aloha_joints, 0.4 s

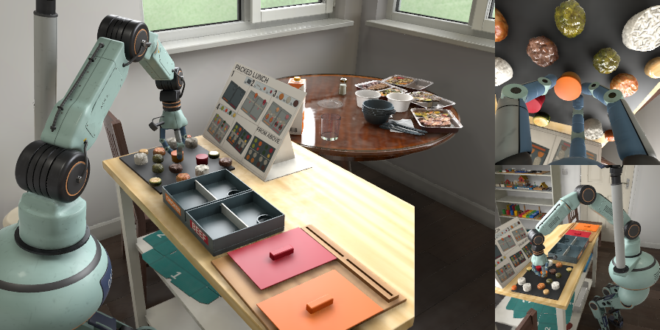R joints -62 40 85 -14 53 -32, 254 495 44, 1 -5 -100, -20 98 -5, 30, tips 0 -43 147, 12 7 148, -10 7 147. Torso joints 205. Base. Camera 196 -1033 752, 18 88 -45, 98 -20 0
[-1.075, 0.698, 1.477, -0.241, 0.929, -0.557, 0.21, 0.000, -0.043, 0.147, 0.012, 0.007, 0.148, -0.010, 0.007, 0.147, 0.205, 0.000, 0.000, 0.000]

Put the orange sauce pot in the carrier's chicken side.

[-1.037, 0.564, 1.543, -0.236, 0.985, -0.719, 0.11, 0.000, -0.035, 0.146, 0.008, 0.002, 0.145, -0.006, 0.002, 0.144, 0.205, 0.000, 0.000, 0.000]
